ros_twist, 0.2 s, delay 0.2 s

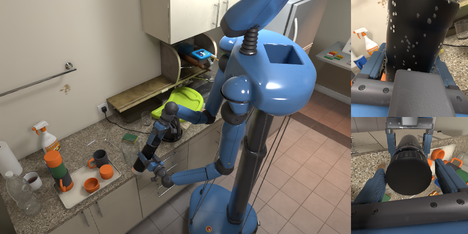R 471 81 1130, 41 33 -85, 41 77 49, 88. L 525 105 1040, 70 -71 11, -56 -64 -52, 76. Base. Camera 241 1067 2167, 8 -76 -65, -99 -11 0

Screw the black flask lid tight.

right_twist: {linear: {x: -0.001, y: 0.002, z: 0.001}, angular: {x: -0.89, y: -0.62, z: 1.69}}
right_gripper: {position: 0.088}
left_twist: {linear: {x: 0.000, y: 0.000, z: 0.000}, angular: {x: 0.00, y: 0.00, z: 0.00}}
left_gripper: {position: 0.067}
cmd_vel: {linear: {x: 0.000, y: 0.000}, angular: {z: 0.00}}
